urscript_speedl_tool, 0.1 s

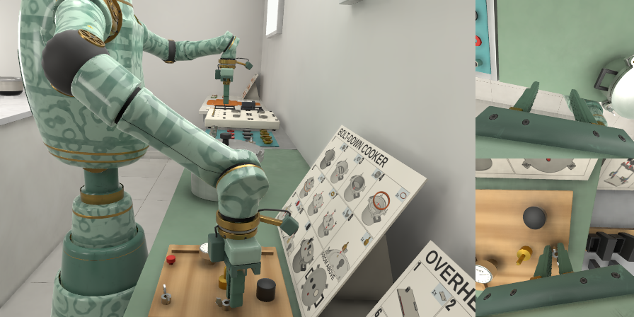R 11 391 543, 0 100 2, 27 1 -96, 13. L -38 168 1453, 0 100 0, 2 0 -100, 60. Base. Camera 422, 1 27 96, 100 -4 0

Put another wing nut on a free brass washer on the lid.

speedl(in_tool([-0.006, -0.004, -0.004, 0.01, 0.00, 0.09]), a=5) # right
rq_move(255) # right
speedl(in_tool([0.000, 0.000, 0.000, 0.00, 0.00, 0.00]), a=5) # left
rq_move(115) # left
set_base([0.000, 0.000, 0.00])
